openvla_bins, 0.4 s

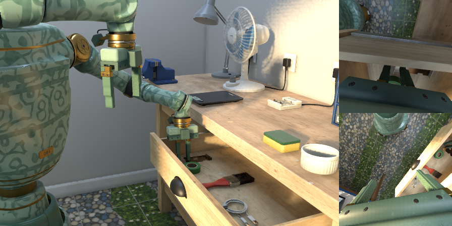R -111 -40 820, 1 96 30, 42 -27 86, 110. L 53 167 1260, 5 99 13, 97 -8 22, 24. Camera 548, -1 -96 -30

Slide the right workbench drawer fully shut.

128 128 128 128 128 128 255 128 122 126 128 128 128 56
